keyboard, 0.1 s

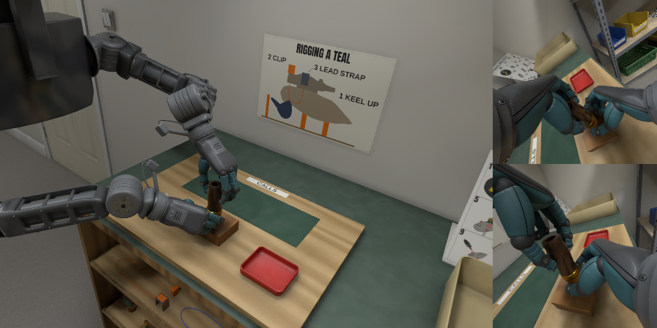R -50 543 646, 47 59 66, 81 0 -59, 20, tips 15 23 125, 16 72 125, 6 43 74, -10 40 67. L -43 476 649, -1 100 0, -80 -1 60, 40, tips 15 -19 124, 23 -74 125, 6 -74 125, -10 -40 66. Camera 614, 3 51 86, 100 -7 0

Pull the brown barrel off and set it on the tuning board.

R> x5 thumb 0 2 0 index 0 -2 0 L> x8 thumb 0 -1 0 index 0 2 0 middle 0 2 0
